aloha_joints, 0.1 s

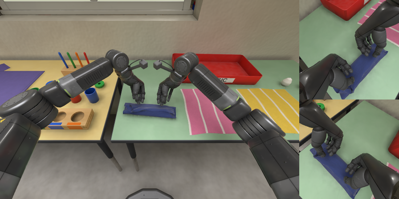R joints 71 22 -52 83 66 -93 44, 533 -54 65, -49 21 -85, 87 22 -45, 11, tips 15 33 125, 21 60 125, 4 60 125, -13 61 121, -28 62 109. L joints 84 23 -73 74 85 -81 32, 543 48 64, -53 -11 -84, -80 39 45, 10, tips 15 -34 124, 21 -59 126, 4 -59 125, -12 -60 122, -28 -62 110. Torso joints 206. Base. Head 0 40. Camera 142 0 511, 68 0 -74, 0 -100 0
[1.471, 0.405, -1.272, 1.293, 1.483, -1.417, 0.560, 0.10, 0.015, -0.034, 0.124, 0.021, -0.059, 0.126, 0.004, -0.059, 0.125, -0.012, -0.060, 0.122, -0.028, -0.062, 0.110, 1.234, 0.378, -0.906, 1.443, 1.158, -1.623, 0.764, 0.12, 0.015, 0.033, 0.125, 0.021, 0.060, 0.125, 0.004, 0.060, 0.125, -0.013, 0.061, 0.121, -0.028, 0.062, 0.109, 0.206, 0.000, 0.000, 0.000, 0.001, 0.698]

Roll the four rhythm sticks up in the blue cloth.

[1.462, 0.418, -1.275, 1.322, 1.470, -1.404, 0.583, 0.10, 0.015, -0.034, 0.124, 0.022, -0.060, 0.126, 0.004, -0.058, 0.125, -0.012, -0.059, 0.122, -0.027, -0.062, 0.110, 1.222, 0.384, -0.908, 1.457, 1.154, -1.618, 0.769, 0.12, 0.015, 0.033, 0.125, 0.021, 0.059, 0.126, 0.004, 0.060, 0.125, -0.013, 0.061, 0.122, -0.028, 0.063, 0.109, 0.206, 0.000, 0.000, 0.000, 0.002, 0.698]
